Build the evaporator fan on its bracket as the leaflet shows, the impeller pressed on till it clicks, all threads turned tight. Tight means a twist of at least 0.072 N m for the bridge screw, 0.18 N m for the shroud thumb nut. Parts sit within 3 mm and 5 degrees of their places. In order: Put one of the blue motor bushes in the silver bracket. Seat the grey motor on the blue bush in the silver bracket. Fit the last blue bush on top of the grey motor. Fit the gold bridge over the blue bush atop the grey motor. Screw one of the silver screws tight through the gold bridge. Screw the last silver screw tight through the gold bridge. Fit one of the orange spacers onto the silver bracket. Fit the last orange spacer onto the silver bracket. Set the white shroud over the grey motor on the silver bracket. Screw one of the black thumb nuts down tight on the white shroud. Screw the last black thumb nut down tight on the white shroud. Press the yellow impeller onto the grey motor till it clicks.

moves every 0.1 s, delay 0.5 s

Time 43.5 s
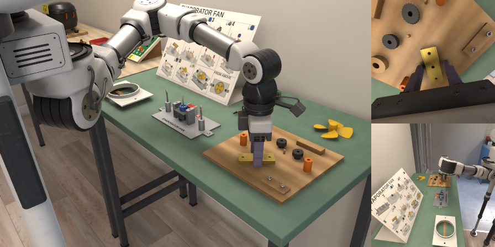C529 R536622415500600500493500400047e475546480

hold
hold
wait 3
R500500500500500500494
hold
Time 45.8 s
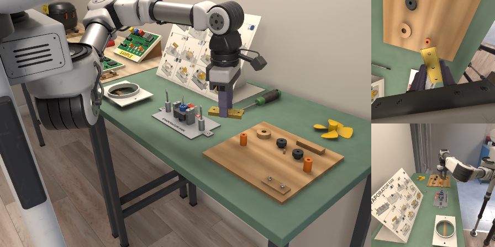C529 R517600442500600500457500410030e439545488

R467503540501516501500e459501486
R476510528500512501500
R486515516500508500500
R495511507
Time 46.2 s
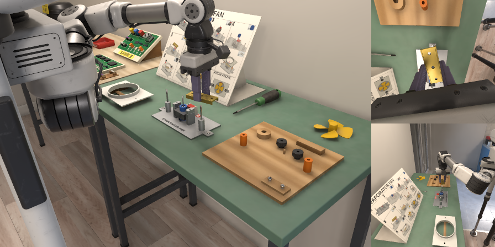C529 R503597461500600499435500424030e417553488

hold
R500500500
hold
hold
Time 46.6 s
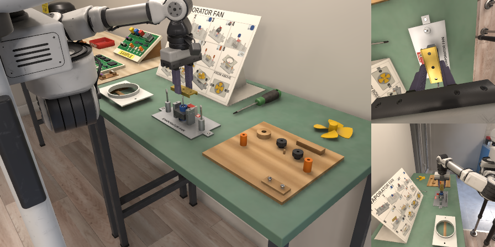C529 R493600473500600500422500437030e404556485

R500502500
R500504500
R500506500
R500506500
R500506500
R500506500
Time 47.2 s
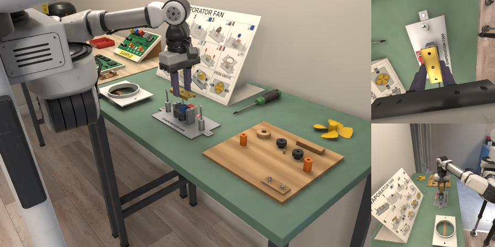C529 R493602474500600500422500438030e404557485

R500506500
R500506500
R501506500
R501506500
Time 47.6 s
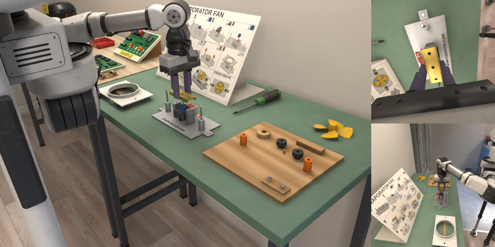C529 R493604474500600500422500438030e404558485

R500505500
R500505500
R500506500
R500506500
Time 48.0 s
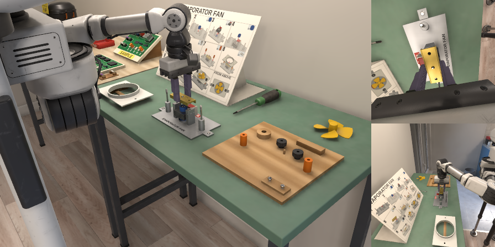C529 R493606474500600500422500438030e403559485

R500506500
R500506500
R500506500
R500505500
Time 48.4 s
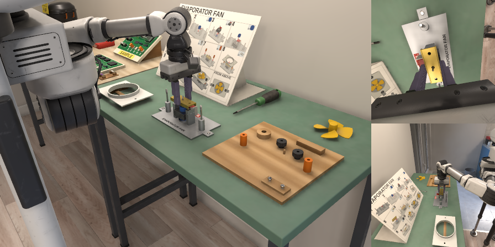C529 R493609474500600500422500438030e403560485

R500503500
R500500500
hold
hold
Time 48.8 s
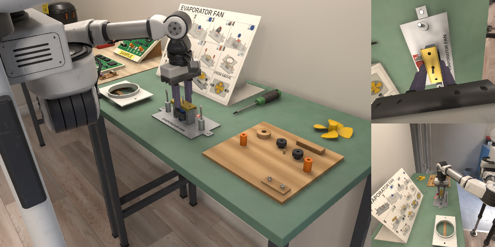C529 R493611474500600500422500438030e403561485

hold
hold
hold
R500500500500500500511
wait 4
R500496500
R500489500
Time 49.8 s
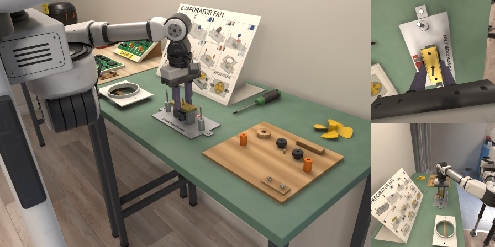C529 R493612474500600500422500438030e403562485

R502477496500497500500
R505467492500493500482
R512467481500484500500
R520475470500473500500
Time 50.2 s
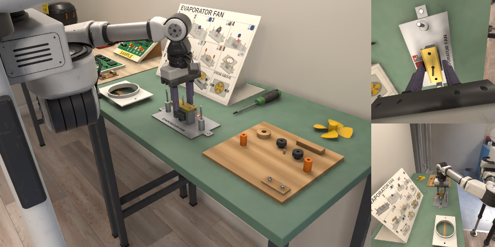C529 R493612474500600500422500438041e403561485

R526487461500466500500
R529498457500463500500
R529505456499461500500
R529509456499461500500e545485505
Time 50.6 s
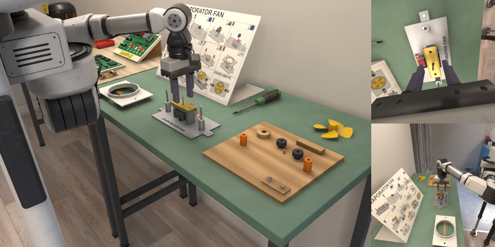C529 R494602472500600500426500432040e406554485

R529510456500461500500e549497508
R529510456500461499500e553505507
R529510456500460499500e554502503
R529510455500460499500e556504500
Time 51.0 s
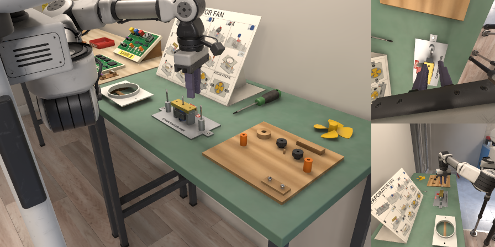C529 R504598455500600500465500406023e421542486

R529510456500461500500e559503495
R528510456499461500500e558507492
R529510456499461500500e555500487
R529511455500461499500e554498482
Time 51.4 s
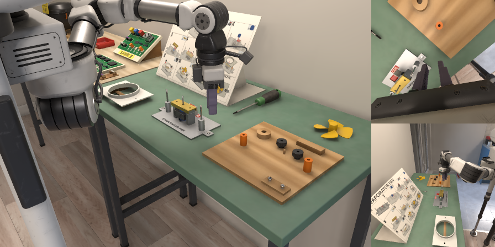C529 R515601437500600500520500402023e442541487

R529512456500461499500e554504480
R527513457500461499500e551506478
R523514464499467500500
R517515474500476500500
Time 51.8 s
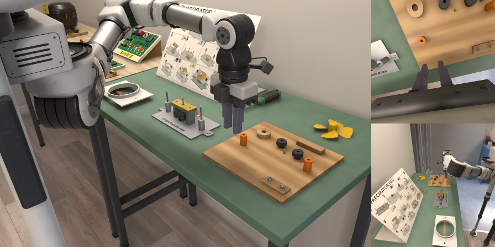C529 R525606418499600500568501427023e466542483

R510511486500486500500
hold
R500501499
hold
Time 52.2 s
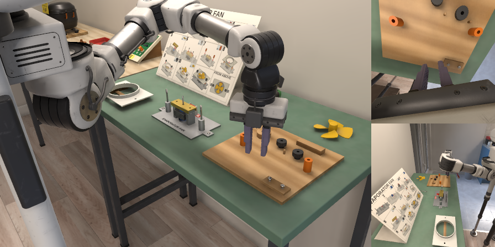C529 R536611400500600500596500472023e486543473

hold
R501504500
R501510499
R501514498
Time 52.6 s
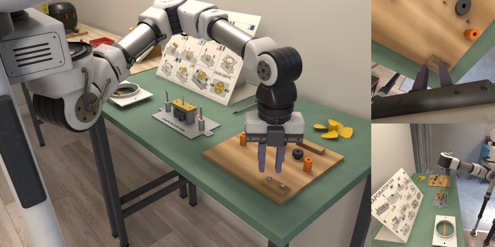C529 R539614395499600500599501489023e491543470

R501514499
R500509500
R500504500
hold
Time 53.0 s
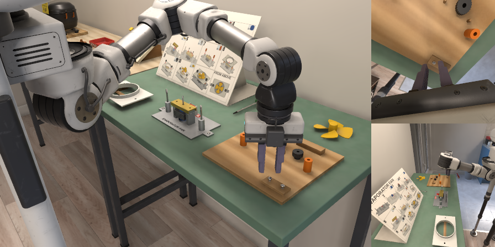C529 R539615395500600500599500489023e491544470

R500500500500500500477
hold
hold
hold
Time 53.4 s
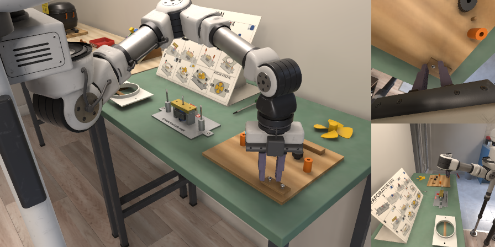C529 R540620394499600500599501489023e492546469

hold
hold
hold
hold
R500494500
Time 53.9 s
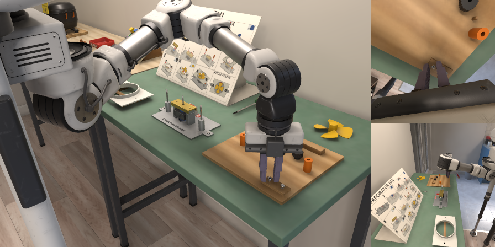C529 R539620394499600500599501489008e492546469

R500487501
R496477507500498499500
R490471514500496500500
R482472526500493500500
R476477537500490500500
R472484543500488500500e447495523
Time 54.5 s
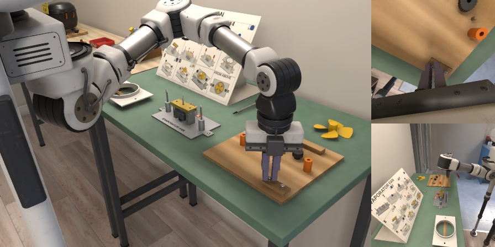C529 R540618394500600500599500489008e491545469

R470488544500488501500
R470492545500488501500
R470492546500488501500
R470493546500488500500
